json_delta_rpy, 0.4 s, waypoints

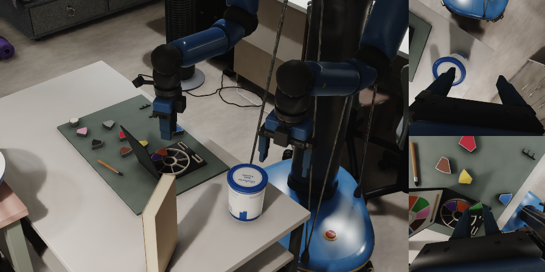R 416 -265 72, -1 -1 -100, -98 -22 1, 29. L 488 95 168, 0 0 -100, 0 100 0, 94. Base. Camera 1441 424 1004, -69 -39 -61, -50 87 1

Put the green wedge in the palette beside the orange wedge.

{"right": {"position": {"x": 18.0, "y": 29.3, "z": -21.6}, "rotation": {"roll": 0.2, "pitch": -0.3, "yaw": 9.0}, "grip": 0.26}, "left": {"position": {"x": 0.1, "y": 0.1, "z": -0.1}}, "base": {"forward": 0.0, "left": 0.1, "turn_left": 0.0}}
